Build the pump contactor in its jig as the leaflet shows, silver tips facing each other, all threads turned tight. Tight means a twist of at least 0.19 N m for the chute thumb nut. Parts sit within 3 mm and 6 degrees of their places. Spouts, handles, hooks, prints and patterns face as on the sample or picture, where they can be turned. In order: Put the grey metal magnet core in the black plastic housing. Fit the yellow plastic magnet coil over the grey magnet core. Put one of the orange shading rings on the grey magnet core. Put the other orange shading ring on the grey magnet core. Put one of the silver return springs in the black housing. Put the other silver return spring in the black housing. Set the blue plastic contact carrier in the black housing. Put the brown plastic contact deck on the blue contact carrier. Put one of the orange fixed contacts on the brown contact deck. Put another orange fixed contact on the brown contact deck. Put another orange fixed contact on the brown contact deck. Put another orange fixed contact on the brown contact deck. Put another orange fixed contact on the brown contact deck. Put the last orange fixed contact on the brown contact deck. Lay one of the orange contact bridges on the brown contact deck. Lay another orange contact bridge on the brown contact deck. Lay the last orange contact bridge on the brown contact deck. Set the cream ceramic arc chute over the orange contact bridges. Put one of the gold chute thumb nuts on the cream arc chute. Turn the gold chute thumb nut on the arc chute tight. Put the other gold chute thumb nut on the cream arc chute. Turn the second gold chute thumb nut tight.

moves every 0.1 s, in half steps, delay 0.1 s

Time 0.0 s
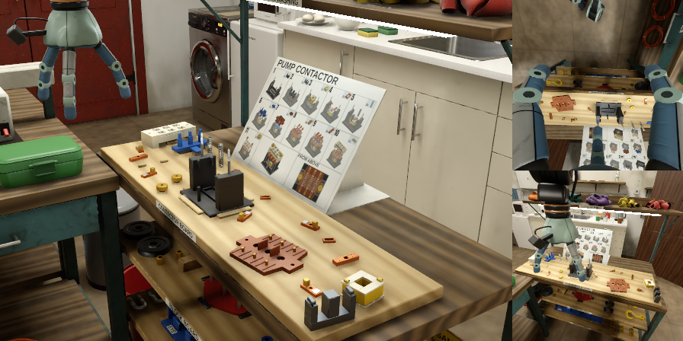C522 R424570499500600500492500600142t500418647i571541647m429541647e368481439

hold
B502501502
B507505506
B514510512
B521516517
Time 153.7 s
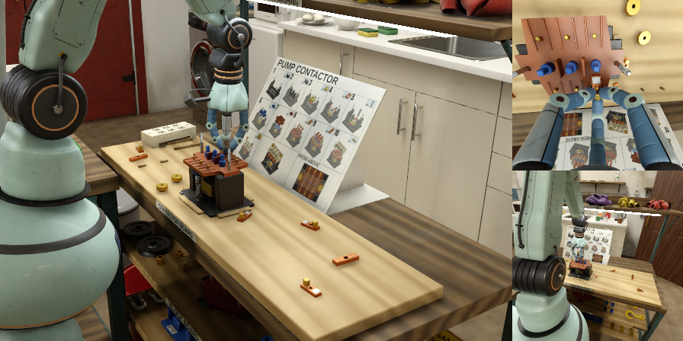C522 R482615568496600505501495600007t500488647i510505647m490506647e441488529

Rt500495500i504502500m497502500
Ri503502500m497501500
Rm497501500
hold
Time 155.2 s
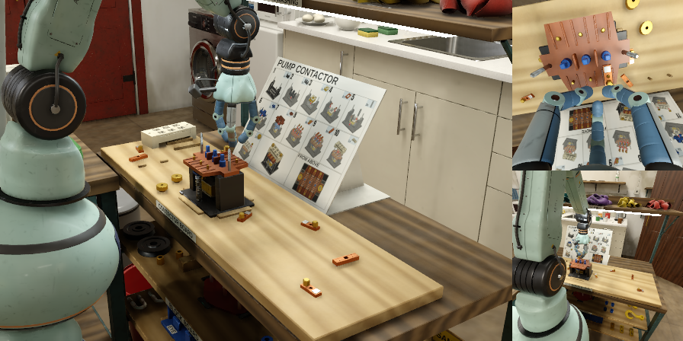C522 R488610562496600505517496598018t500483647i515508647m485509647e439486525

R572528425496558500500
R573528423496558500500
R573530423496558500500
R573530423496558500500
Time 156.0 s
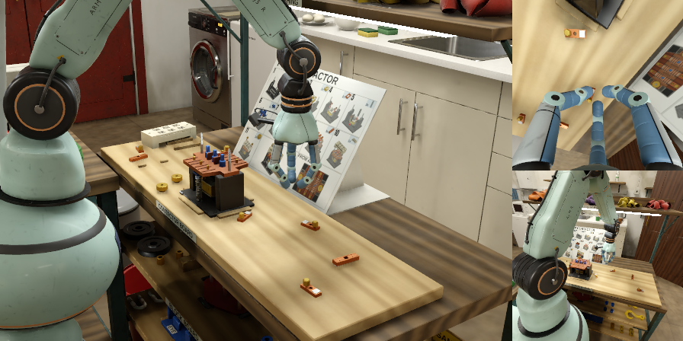C522 R519622530499600501586501551018t500483647i515508647m485509647e461497519

R538534460497532498500
R521530478499518497500
R509524489
R502512497498502499500
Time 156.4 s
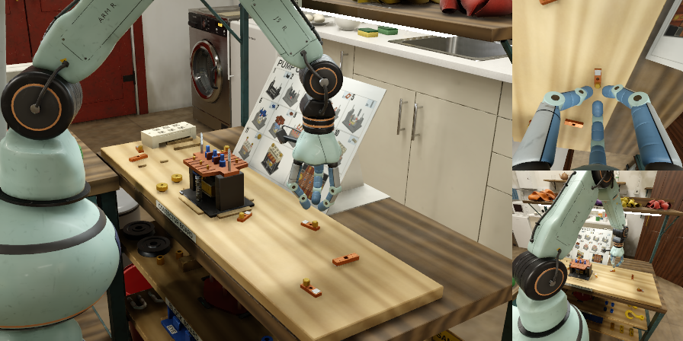C522 R528629521500600500596500529018t500483647i515508647m485509647e469503516

R500504500
hold
hold
hold
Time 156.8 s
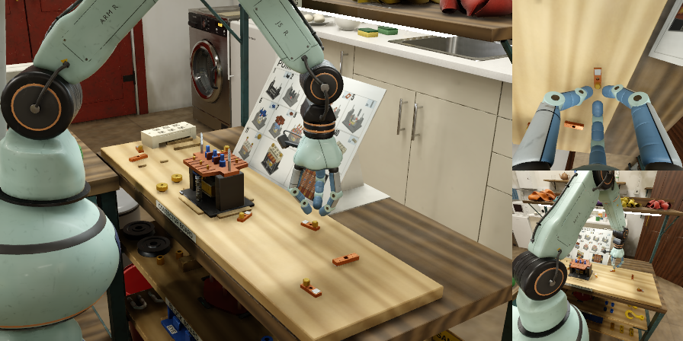C522 R529630521500600500596500528018t500483647i515508647m485509647e470504516

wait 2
R500508500
R499518502
R499528502
R500532500502500501500
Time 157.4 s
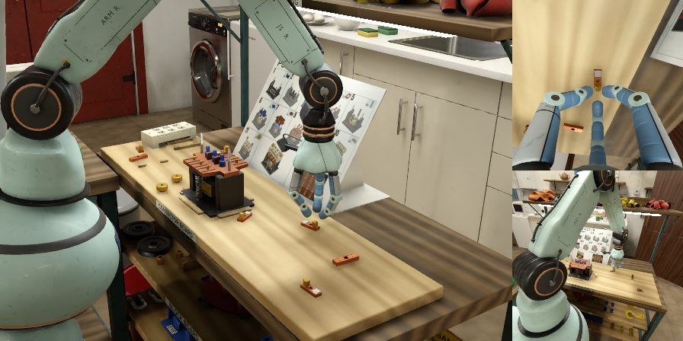C522 R528633521500600500596500528018t500483647i515508647m485509647e471505516

R500526500
R500518500
hold
hold
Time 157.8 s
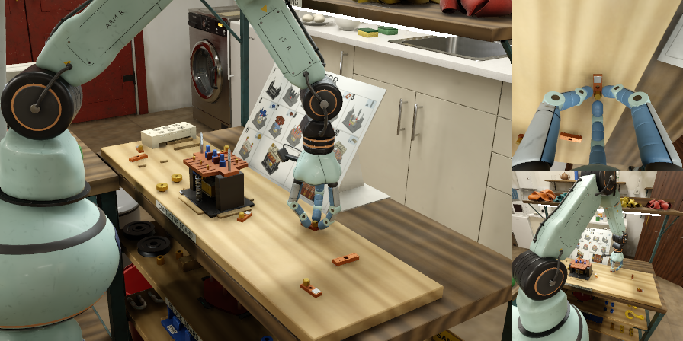C522 R528638521499600500596501528018t500483647i515508647m485509647e474508516

hold
R500500500
Rt500505500i495497500m505497500
hold
Rt500505500i495497500m505497500
Rt500505500i494497500m505497500
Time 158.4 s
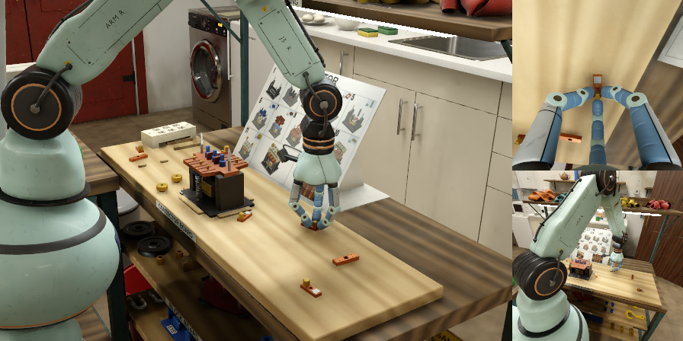C522 R528638521500600500596500528011t500487647i512506647m488507647e474508517

Rt500501500i497499499m502499499
Rt500508495i488494492m511493493
Rt500516490i479488484m520488485
Rt500520488i475485480m525486481
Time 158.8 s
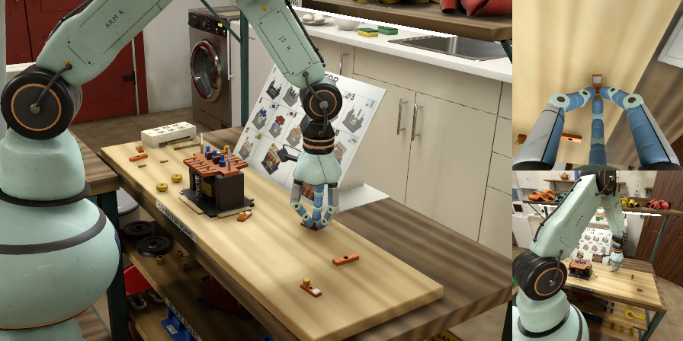C522 R528638521500600500596500528007t500488647i510505647m490506647e474508517

hold
Ri476486482
hold
hold
R500488500
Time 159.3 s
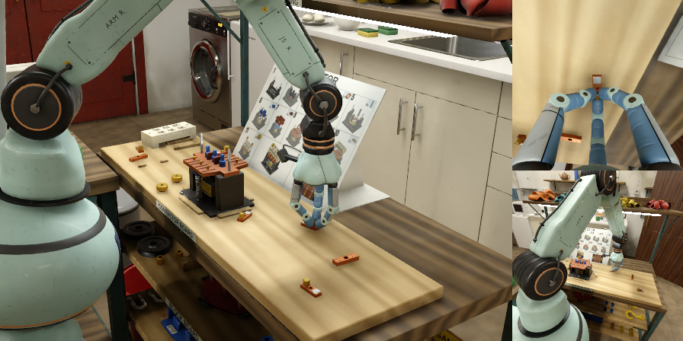C522 R528638521500600500596500528005t500489646i509505646m491505646e474508517

R499474502500498500500
R489456510500490500500
R478444519500478500500
R460442536500460500500
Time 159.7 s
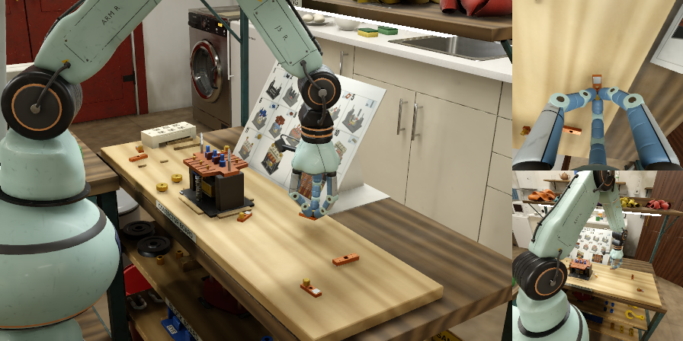C522 R527631522500600500594500533005t500489646i509505646m491505646e471505517

R443448551500442500500
R431450563500430500500
R425450568499424502500
R424452570499422502500
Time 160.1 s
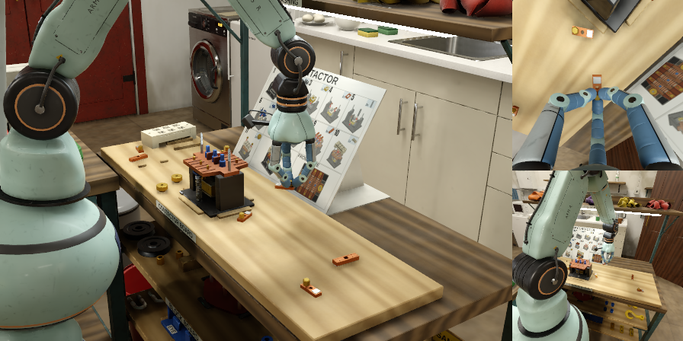C522 R514619534500600500570500571005t500490646i509505646m491505646e458495520

R425452568499424502500
R427456565499428502500
R435462560501434503500
R448482547501446503500
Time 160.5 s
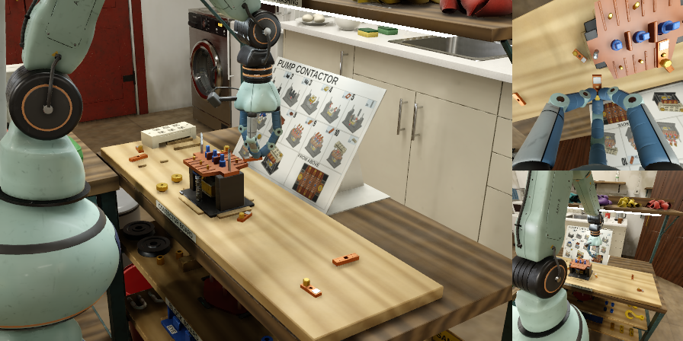C522 R498610548500600499522501598005t500490646i509505646m491505646e443487522

R462502537502458501500
R477518521502476501500
R492522509
R499516502
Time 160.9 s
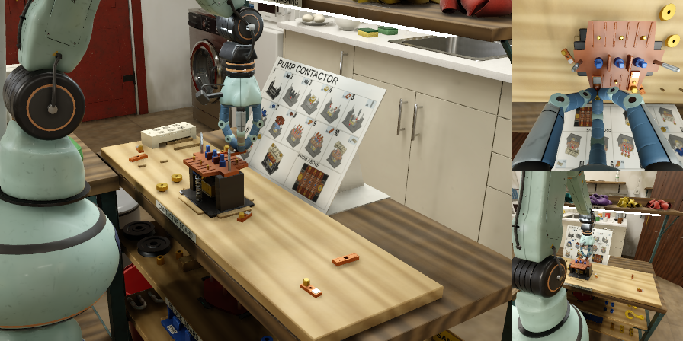C522 R490610554500600499496501600005t500490646i509505646m491505646e438486523

hold
R500500500500500500500
hold
R500500500
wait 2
R500504500503502499500
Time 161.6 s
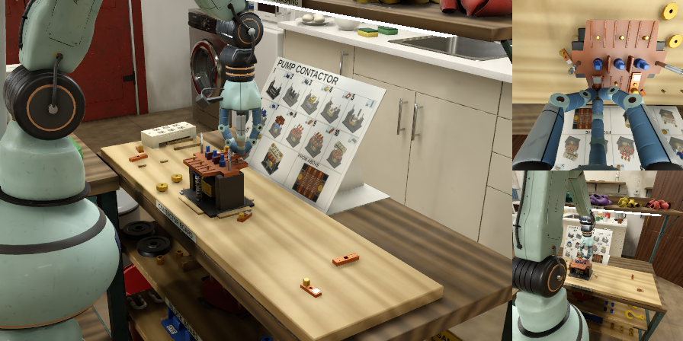C522 R490612555500600500496500600005t500490646i509505646m491505646e440486524

R500508500504502500500
R501510498503502499500
R500512500
R500512500
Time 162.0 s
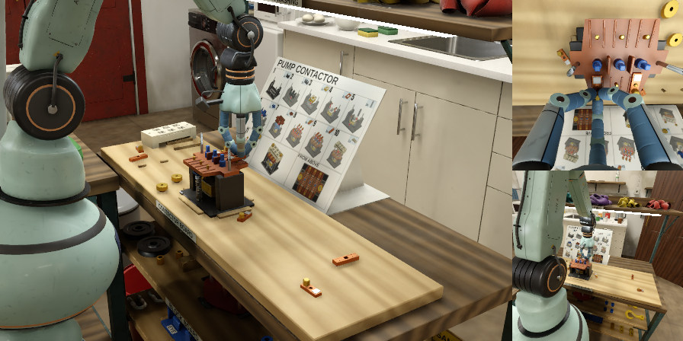C522 R491613555500600502497498600004t500490646i509505646m491505646e440487524

R500510500
R500506500
hold
hold
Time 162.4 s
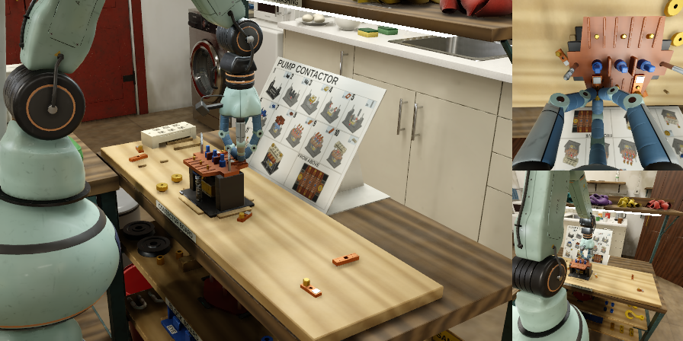C522 R491615555500600502497498600005t500490646i509505646m491505646e441487525

Rt500510494i488492492m513492492
Rt500501500i499500500m501500500
Rt500498500i502501500m498501500
Rt500496500i504502500m497502500
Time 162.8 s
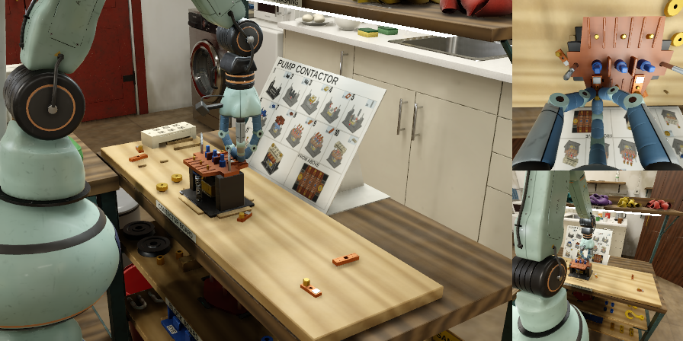C522 R490615555500600502497498600007t500488647i509505646m490506647e442487525

Rt500496499i504502500m497502499
R500502500
Rt500499500i502502500
Rt500499500m499501500
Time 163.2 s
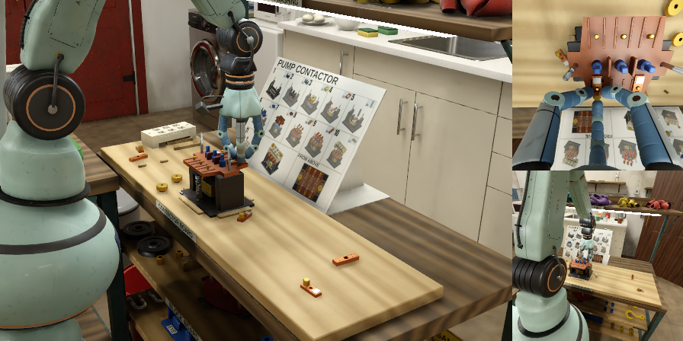C522 R490616555500600502497498600015t500484646i514507646m486508646e442487525

Ri501501500
Rt500499501m499501501
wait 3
R500488500
R500474500
R496454502500508500500
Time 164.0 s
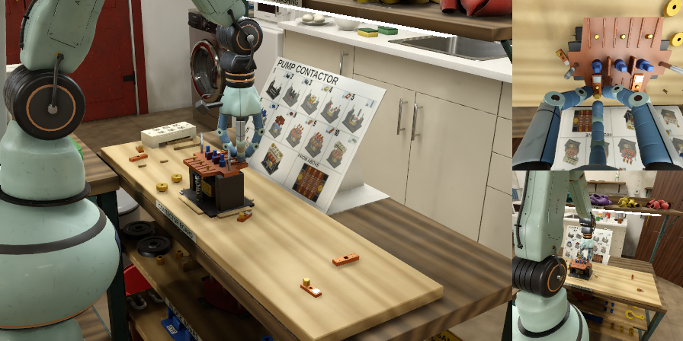C522 R490614555500600502497498600018t500483647i514508646m485509647e441487525

R493440507500522500500
R486446515500546500500
R479464522500570500500
R474484529501582498500
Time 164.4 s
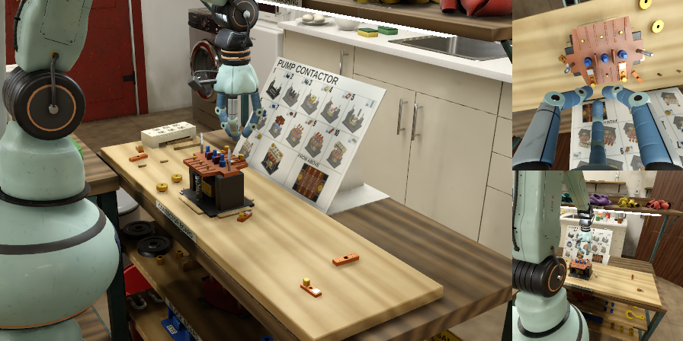C522 R488603557501600501522498597018t500483647i514508646m485509647e433484521

R473494530501588498500
R472498529503592499500
R472498529503594499500
R472498529504592498500
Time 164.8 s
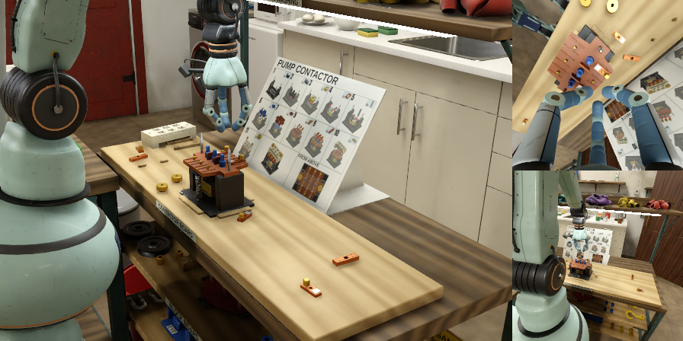C522 R482601563503600501578497563018t500483647i514508646m485509647e430483520

R470498531504592498500
R470498531506592499500
R472498529506592499500
R472498529506592499500
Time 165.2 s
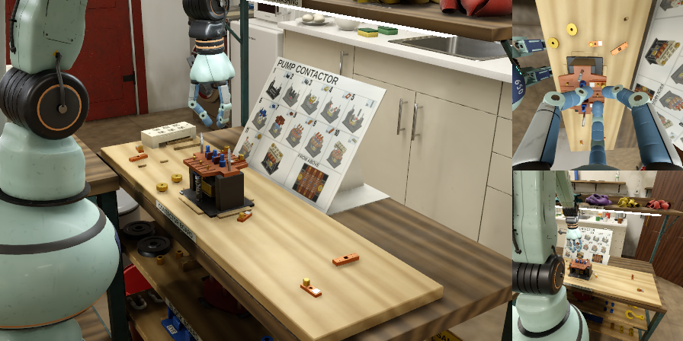C522 R476601570506600500600494499018t500483647i514508646m485509647e428482521

R472500529506594499500
R472500529507594497500
R472502529507592497500
R473520528507588497500
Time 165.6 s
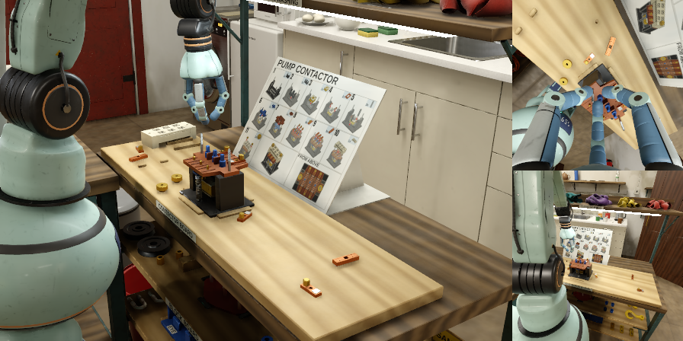C522 R470601576508600500575494435018t500483647i514508646m485509647e426482522

R475544524507578497500
R485576516506552499500
R492600509503526499500
R498600503503510499500
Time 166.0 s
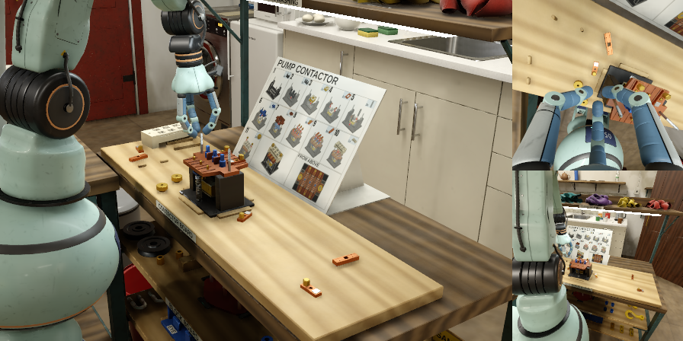C522 R466613580509600499536495407018t500483647i514508646m485509647e430485530

R500584500
R499556497
R498534499500500500500
R498516499
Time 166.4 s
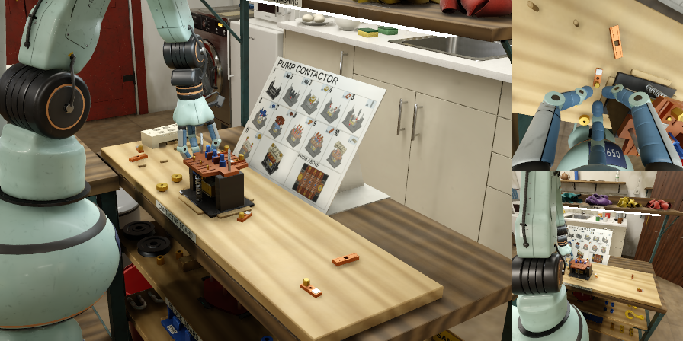C522 R465629580509600499534496406018t500483647i514508646m485509647e438492542

hold
hold
hold
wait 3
R503508502
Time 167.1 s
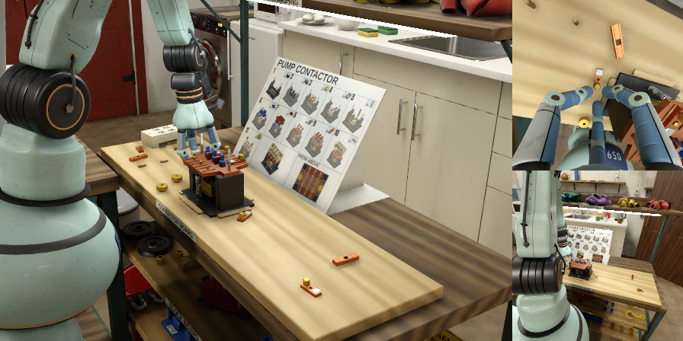C522 R465630580510600499534496406018t500483647i514508646m485509647e439493543

R506518502500502500500
R504528500
R502532501
R500526500
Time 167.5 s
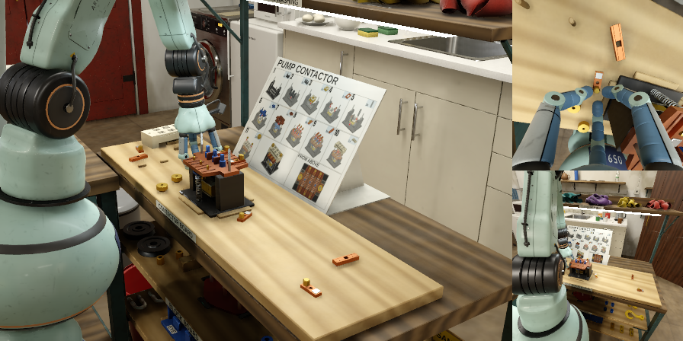C522 R466634581509600499533496406018t500483647i514508646m485509647e441495546

R500518500
R500510500
hold
hold
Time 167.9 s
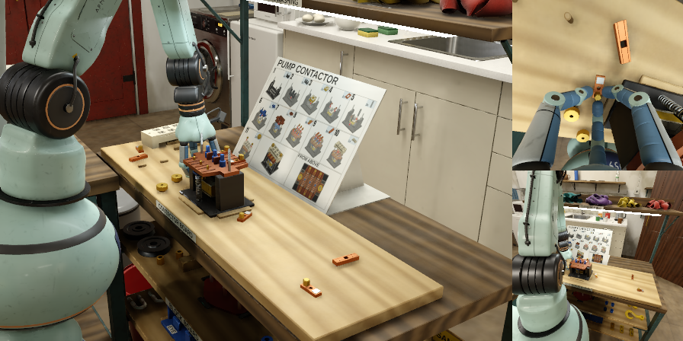C522 R466638581509600499533496406018t500483647i514508646m485509647e443497548

hold
Rt500506500i496498501m505497500
hold
Rt500506500i496498500m505497500
Rt500506499i494497499m506497499
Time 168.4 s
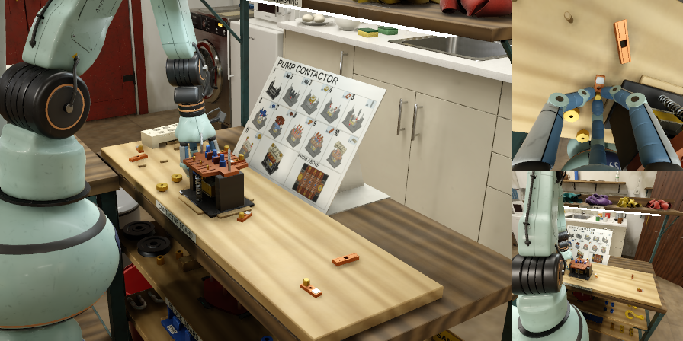C522 R466638581510600499533496406010t500488647i512507647m489507647e443497548

Rt500502499i497498499m503498499
Rt500509495i488493493m511493493
Rt500516490i479488485m520488485
Rt500520487i474486480m525485480
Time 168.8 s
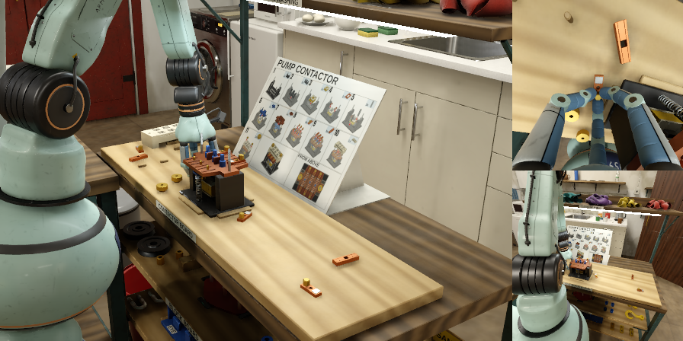C522 R466638581510600499533496406006t500490647i510505647m491506647e443497548

Ri475486481m524485481
Rt500519489
Rm523485482
hold
hold
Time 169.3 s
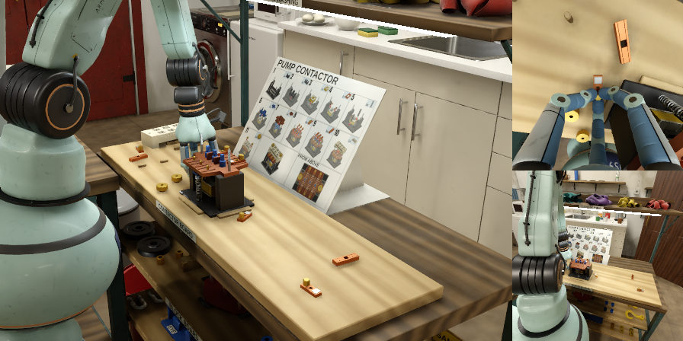C522 R466638581510600499533496406005t500490646i510505646m491506646e443497549

R500488500
R500476500
R500456500
R500434500
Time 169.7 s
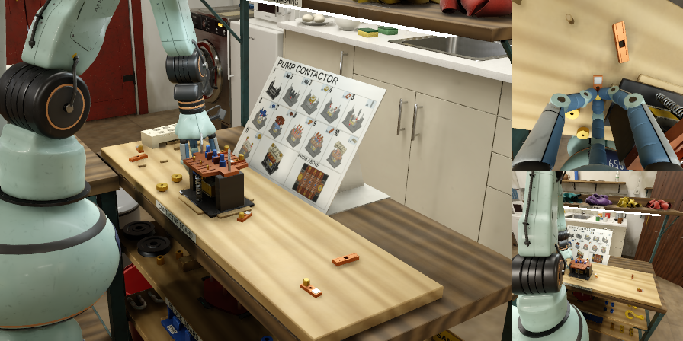C522 R466636581510600499533496406005t500490646i510505646m491506646e442496547

R500412500
R499400497
R497398486498504499500
R495404468498510499500
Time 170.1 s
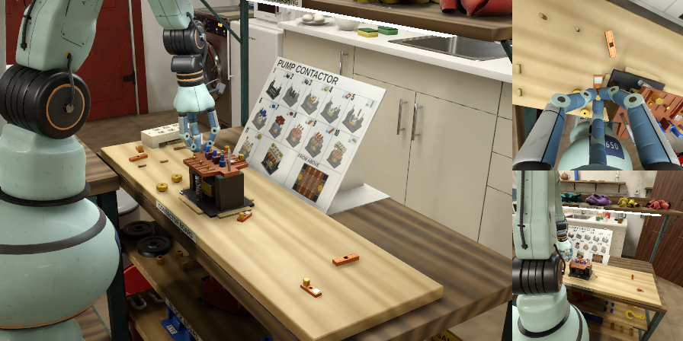C522 R466618580510600500533496406005t500490646i510505646m491506646e433487534

R491416444499518502500i475488482
R488440423499524502500
R489476414500526500500
R489512417500526500500
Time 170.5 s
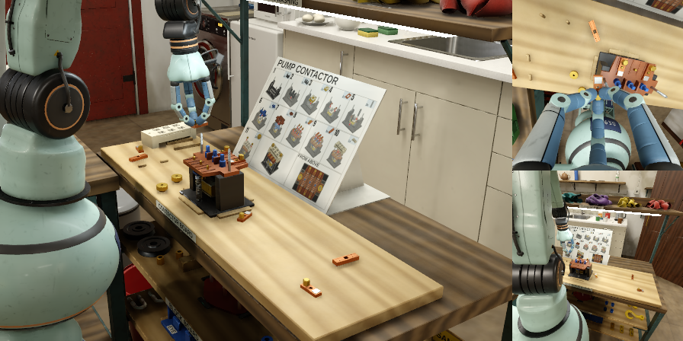C522 R464600569510600498522496402005t500491646i510505646m491506646e421480517

R492544442497518501500
R497558472497508501500
R501550491
R499532497500502500500
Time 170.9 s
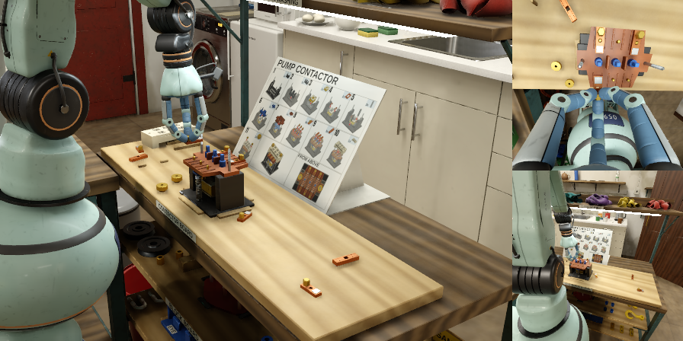C522 R462607556509600497508496400004t500491646i510505646m491506646e420480514

R498514499
Rm523484482
hold
hold
